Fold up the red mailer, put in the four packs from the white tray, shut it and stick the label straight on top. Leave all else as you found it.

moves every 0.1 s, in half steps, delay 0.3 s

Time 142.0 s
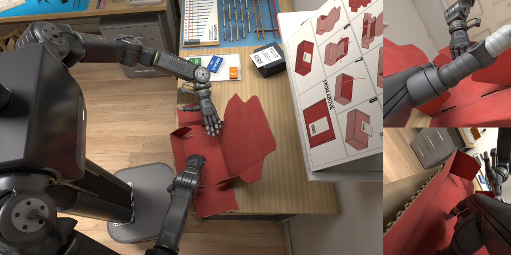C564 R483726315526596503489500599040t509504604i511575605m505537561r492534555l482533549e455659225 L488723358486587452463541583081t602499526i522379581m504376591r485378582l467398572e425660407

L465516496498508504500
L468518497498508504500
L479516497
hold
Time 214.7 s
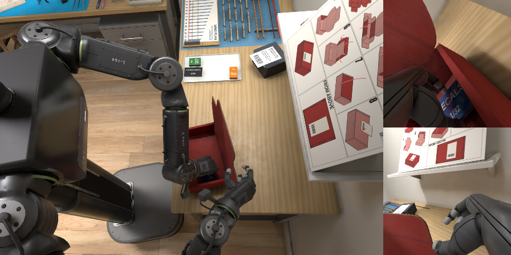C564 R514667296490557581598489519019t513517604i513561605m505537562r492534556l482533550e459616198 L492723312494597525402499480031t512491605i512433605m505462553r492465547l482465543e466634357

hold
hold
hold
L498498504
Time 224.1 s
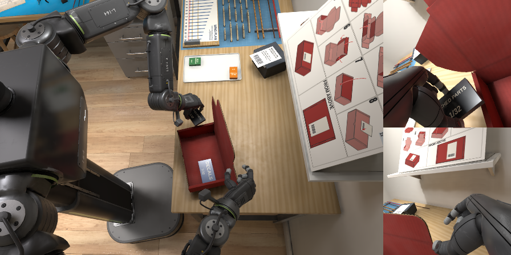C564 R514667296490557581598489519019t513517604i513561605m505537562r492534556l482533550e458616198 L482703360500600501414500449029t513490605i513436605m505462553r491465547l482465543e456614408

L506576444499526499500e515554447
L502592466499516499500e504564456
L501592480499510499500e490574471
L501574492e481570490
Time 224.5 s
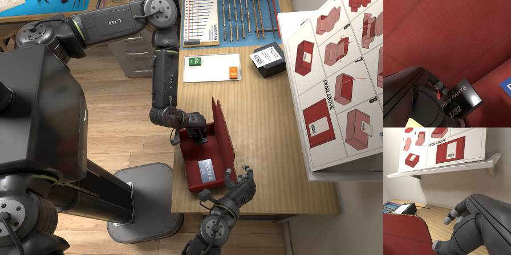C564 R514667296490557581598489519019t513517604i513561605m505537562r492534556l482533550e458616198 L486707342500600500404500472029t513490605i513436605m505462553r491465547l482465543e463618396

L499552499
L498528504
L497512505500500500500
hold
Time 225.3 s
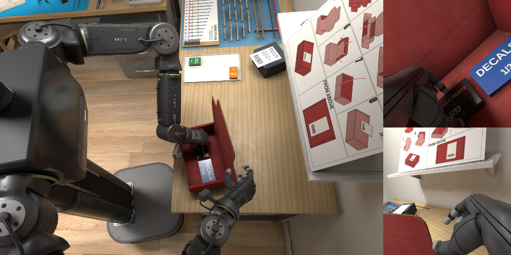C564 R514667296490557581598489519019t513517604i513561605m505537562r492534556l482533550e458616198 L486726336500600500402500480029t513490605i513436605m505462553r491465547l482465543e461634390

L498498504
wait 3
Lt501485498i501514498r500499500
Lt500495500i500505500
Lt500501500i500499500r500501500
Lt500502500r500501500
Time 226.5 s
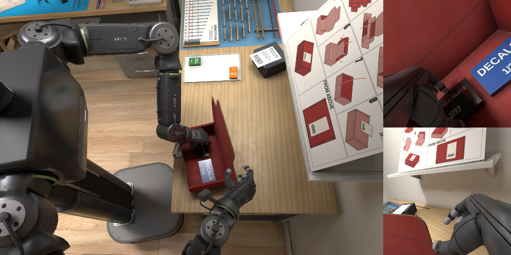C564 R514667296490557581598489519019t513517604i513561605m505537562r492534556l482533550e458616198 L486726337500600500402500480032t513493605i512434605m505462553r491465547l482465543e461633390

Lt500511500i500486500m500500505r500501505l500501503
Lt500507500m500500505r500501504l501502504
Lm500500505l501501505
Lr500500502
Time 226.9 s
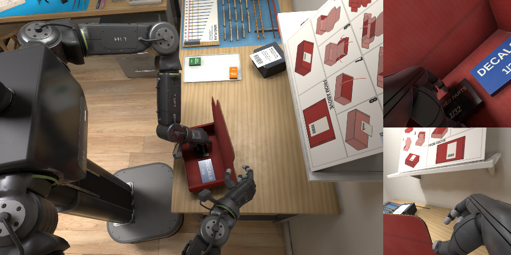C564 R514667296490557581598489519019t513517604i513561605m505537562r492534556l482533550e458616198 L486726337500600500402500480044t512500605i512424606m505463556r492465548l482466544e461633390

L497492503l500500502
L497456508r500500502l500500502
L496414517r500500502l500500501e505440539
L493390528500502500500e501420552
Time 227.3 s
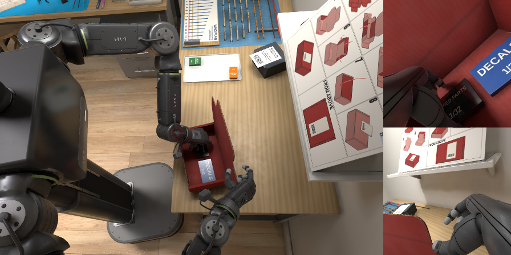C564 R514667296490557581598489519019t513517604i513561605m505537562r492534556l482533550e458616198 L486726337500600500402500480052t512505605i512417605m505463562r492466553l482467549e461633390

L489388542500504500500r500500501e490414565
L484416570500506500500e472422578
L480448598499506501500e441450600
L476476618499508501500e408480619
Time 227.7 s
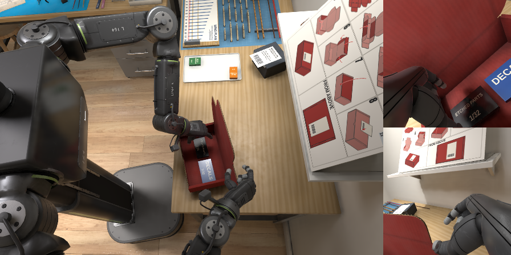C564 R514667296490557581598489519019t513517604i513561605m505537562r492534556l482533550e458616198 L486711340500600500402500481052t512505605i512417605m505463562r492466555l482467550e461625396

L475492626499508501500e379502626
L475498629500508500500e363512613
L475500629500508500500e351516597
L481502626501508499500e353510579
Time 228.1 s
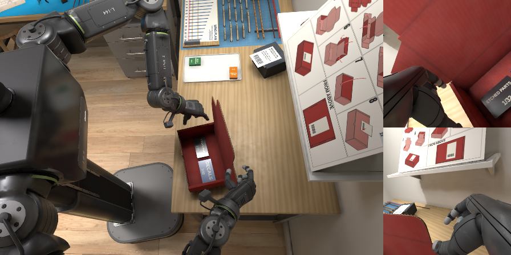C564 R515667296490557581598489519019t513517604i513561605m505537562r492534556l482533550e458616198 L483702357500600499401500485052t512505605i512417605m505463562r492466555l482467550e452615413

L486502627501508499500e369500557
L493504629501508499500e394482540
L499504629500506500500
L502506629500506500500
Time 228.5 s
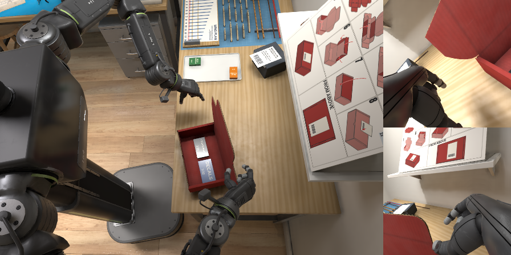C564 R514667296490557581598489519019t513517604i513561605m505537562r492534556l482533550e458616198 L479703380500600499400500491052t512505605i512417605m505463562r492466555l482467550e426617431

L505504626500506500500e450478512
L504506625500506500500e463478509
L504506625501504499500e478478506
L504516622501504499500
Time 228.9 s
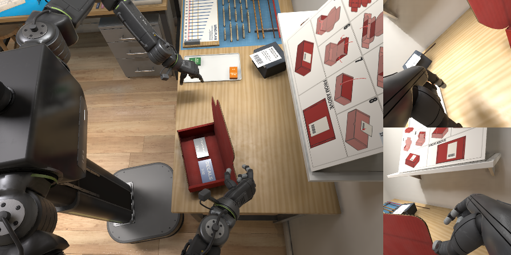C564 R514667296490557581598489519019t513517604i513561605m505537562r492534556l482533550e459616198 L479704403499600500400499495052t512505605i512417605m505463562r492466555l482467550e409614437

L504528614501504499500
L505542602500504500500
L503554591501504499500
L502560584501504499500
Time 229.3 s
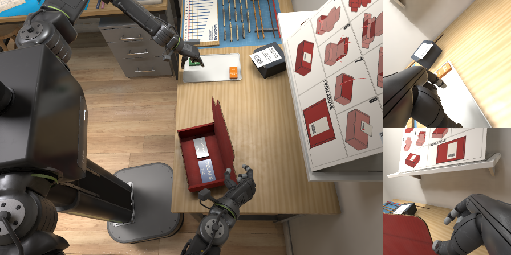C564 R514667296490557581598489519019t513517604i513561605m505537562r492534556l482533550e459616198 L480706425500600499400500499052t512505605i512417605m505463562r492466555l482467550e405610438

L501560574501504499500
L501542550
hold
hold
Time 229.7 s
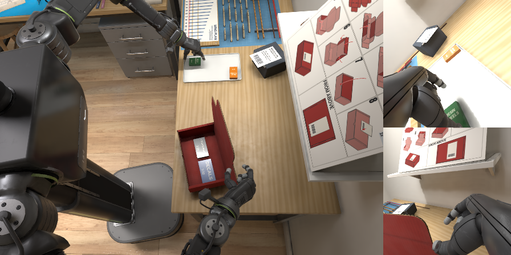C564 R514667296490557581598489519019t513517604i513561605m505537562r492534556l482533550e459616198 L481716442500600499400500502052t512505605i512417605m505463562r492466555l482467550e412613437

hold
hold
hold
hold
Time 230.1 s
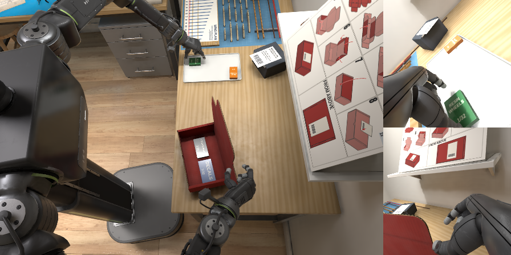C564 R514667296490557581598489519019t513517604i513561605m505537562r492534556l482533550e459616198 L481720447500600499400500502052t512505605i512417605m505463562r492466555l482467550e416617435

hold
L497498497
hold
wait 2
L499510501t500498500i500502500
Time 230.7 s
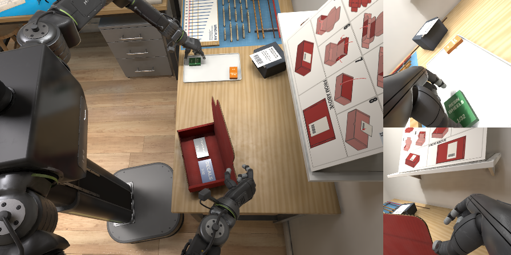C564 R514667296490557581598489519019t513517604i513561605m505537562r492534556l482533550e459616198 L481720447500600500400500502052t512505605i512417605m505463562r492466555l482467550e416617435

L498522504t500496500i500504500
L497530505t500496500i500504500
L497528505t500496500i500504500
L497518503t500497500i500504500
L497508500t500497500i500504500
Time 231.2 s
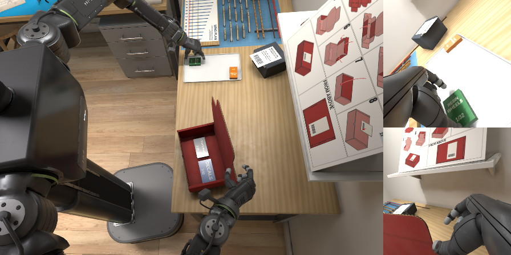C564 R514667296490557581598489519019t513517604i513561605m505537562r492534556l482533550e459616198 L481722447500600500400500502049t512503605i512419606m505463562r492466555l482467550e416619435

Lt500497500i500504500
Lt500497500i500504500
Lt500497500i500504500
Lt500497500i500504500
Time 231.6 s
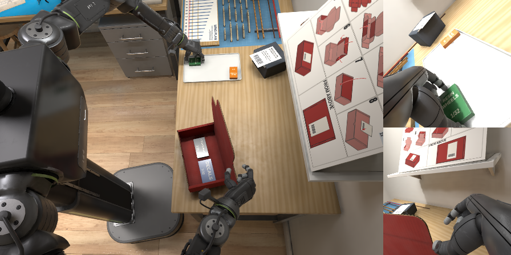C564 R514667296490557581598489519019t513517604i513561605m505537562r492534556l482533550e459616198 L481726448500600500400500502043t512499605i512424605m505463562r492466555l482467550e418622434

Lt500497500i500505500
Lt500497500
Lt500496500i500505500
Lt501497500i501503500
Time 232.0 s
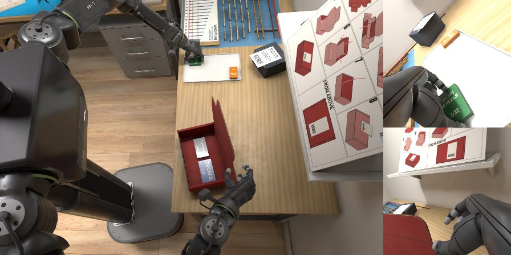C564 R514667296490557581598489519019t513517604i513561605m505537562r492534556l482533550e459616198 L481726448500600500400500502038t512496605i512428605m505463562r492466555l482467550e418622434

Lt501490500i502510500m500500499r500500498l500500499
L499496499t501483499i502517498m500500497l501500498
L497478497t501482499i502519498r500500497
L496454490t500481498i501520497m500500497l501500498
L497432463t501481498m500500497r500500498l500500498
L494422433t501480498r500500498l500500498
L494422409m500500497r500500498l500500498
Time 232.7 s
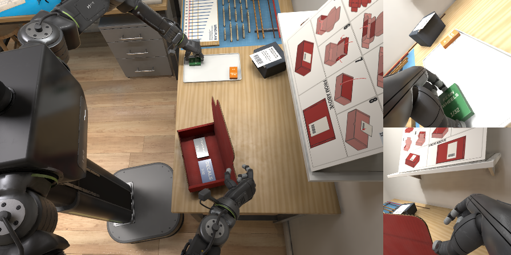C564 R514667296490557581598489519019t513517604i513561605m505537562r492534556l482533550e459616198 L481725448500600500400500502034t513494605i513431605m505463560r492466553l483467548e417621434

L494428396
L493446386499502501500m500500498r500500498l500499498e460492506
L493464381m500500498e470512502
L492478376e489522499
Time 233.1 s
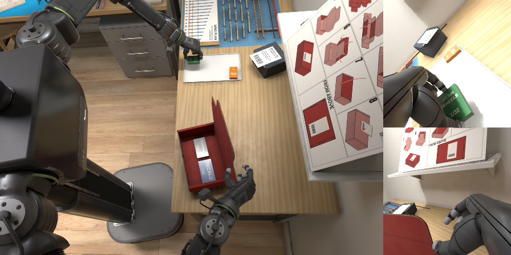C564 R514667296490557581598489519019t513517604i513561605m505537562r492534556l482533550e458616198 L481712438501600500400501502034t513494605i512431605m505463556r492467551l482467546e410612438

L494486375500502500500m500499498r500499499l500499499e510522496
L494490372e527520495
L494492372499502499500e543518491
L494492372
